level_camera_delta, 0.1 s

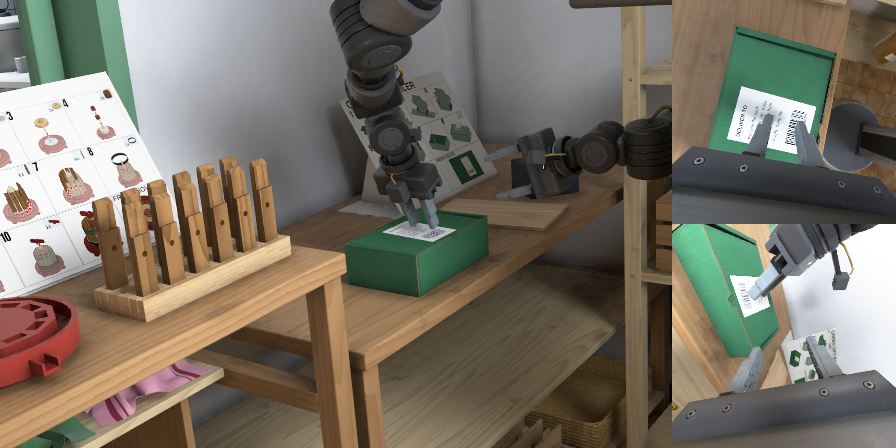R 251 426 1643, -74 31 60, -24 -95 20, 60. L 111 499 1656, 26 91 33, 78 0 -62, 32. Base. Camera 1331, -3 28 96, 100 10 0

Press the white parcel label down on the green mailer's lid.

R500500499500500500500 L505506495500500500500 B500500500
